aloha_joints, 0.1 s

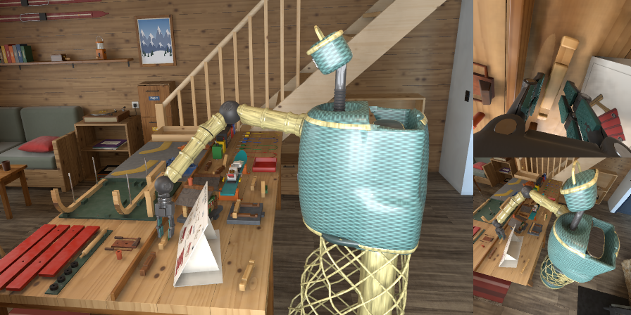R joints 101 11 46 80 121 45 -49, 815 51 40, -3 18 -98, -99 -16 0, 38. Torso joints 711. Base. Camera -13 1488 951, 29 -90 -32, -96 -29 -4
[1.758, 0.199, 0.810, 1.397, 2.120, 0.784, -0.853, 0.34, 0.711, 0.000, 0.000, 0.000]

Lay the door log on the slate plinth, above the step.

[1.751, 0.193, 0.800, 1.393, 2.120, 0.771, -0.854, 0.34, 0.712, 0.000, 0.000, 0.000]
